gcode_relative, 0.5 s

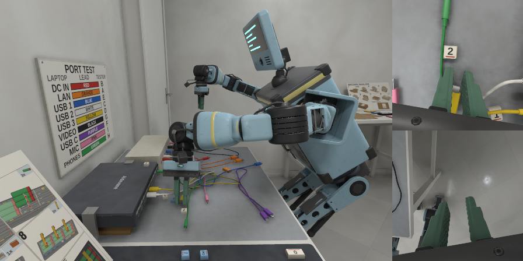R 511 -260 207, 3 2 -100, 35 -94 0, 23. L 580 443 21, 4 35 -94, 99 -14 -1, 13. Base. Camera 513 1049 398, 2 -97 -25, -100 -2 -3

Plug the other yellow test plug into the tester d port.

T2 G91 G1 X-0.7 Y-0.9 Z-5.1 A0.0 B0.0 C0.0 S23.0
